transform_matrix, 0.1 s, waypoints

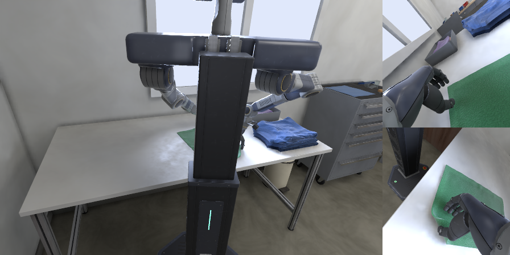R 350 -195 833, 8 -28 -96, -27 92 -29, 43, tips 15 18 124, 21 76 125, 4 76 125, -12 74 122, -27 76 109. L 673 -41 837, 18 -24 -96, -56 78 -30, 42, tips 15 -18 124, 21 -75 125, 4 -75 125, -12 -74 121, -28 -77 109. Base. Camera -679 79 1491, 89 0 -46, 2 -100 4
right matrix: -0.961 -0.266 0.076 0.350 -0.276 0.919 -0.280 -0.195 0.005 -0.290 -0.957 0.833; gripper: 0.043; thumb: 0.015 0.018 0.124; index: 0.021 0.076 0.125; middle: 0.004 0.076 0.125; ring: -0.012 0.074 0.122; little: -0.027 0.076 0.109
left matrix: -0.812 -0.556 0.175 0.673 -0.583 0.777 -0.237 -0.041 -0.004 -0.295 -0.955 0.837; gripper: 0.042; thumb: 0.015 -0.018 0.124; index: 0.021 -0.075 0.125; middle: 0.004 -0.075 0.125; ring: -0.012 -0.074 0.121; little: -0.028 -0.077 0.109
base: 0.000 0.000 0.000

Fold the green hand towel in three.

right matrix: -0.961 -0.266 0.076 0.351 -0.276 0.919 -0.280 -0.195 0.004 -0.290 -0.957 0.833; gripper: 0.041; index: 0.021 0.075 0.125; middle: 0.004 0.075 0.125; little: -0.027 0.077 0.109
left matrix: -0.813 -0.558 0.167 0.672 -0.583 0.781 -0.226 -0.041 -0.004 -0.281 -0.960 0.837; gripper: 0.041; little: -0.027 -0.077 0.109
base: 0.000 0.001 0.000
